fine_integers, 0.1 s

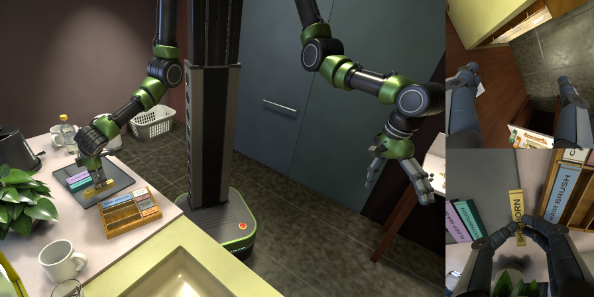R 201 -549 82, 0 0 -100, 90 44 0, 4, tips 0 -10 146, 12 11 147, -12 11 147. L 727 220 305, 48 0 -88, -88 0 -48, 126, tips 0 75 145, 12 -74 147, -12 -74 147. Base. Camera 1002 -383 711, -78 32 -54, 35 94 6
20051,-54875,8183,-16660,-26605,49,385,0,-1035,14586,1152,1065,14660,-1151,1054,14687,72680,22037,30495,-19423,19427,-4928,12610,0,7519,14543,1152,-7410,14652,-1151,-7410,14652,0,0,0

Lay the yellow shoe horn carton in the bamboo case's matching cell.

22966,-52873,9728,-17799,-25844,50,0,0,86,14113,1152,326,14347,-1152,200,14310,72696,22032,30484,-19419,19422,-4946,12610,0,7519,14542,1151,-7410,14652,-1151,-7410,14652,-24,-6,-1
